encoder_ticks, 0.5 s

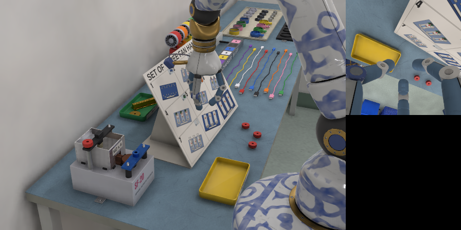R joints 9 28 -20 104 11 51 45, 466 -197 201, -1 -1 -100, 17 -99 1, 32, tips 0 -24 147, 21 12 147, -21 12 146. Torso joints 589. Base. Camera -33 666 714, 50 -72 -49, -82 -57 0
2155,2364,1815,3229,2175,2625,2565,32,0,-24,147,21,12,147,-21,12,146,589,0,0,2048

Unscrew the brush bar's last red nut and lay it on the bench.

1929,2421,1737,3158,2245,2660,3149,32,0,-24,147,21,12,147,-20,12,146,589,0,0,2048
